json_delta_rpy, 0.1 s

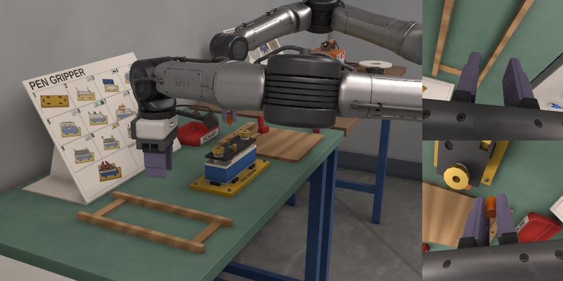R 566 -208 131, -1 0 -100, 97 25 -1, 12. L 644 187 138, 0 0 -100, 5 100 0, 31. Base. Camera 379 1118 518, 16 -93 -32, -99 -17 0

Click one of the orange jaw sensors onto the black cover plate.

{"right": {"position": {"x": 2.4, "y": 23.4, "z": 2.6}, "rotation": {"roll": 0.0, "pitch": -0.3, "yaw": 0.6}, "grip": 0.08}}
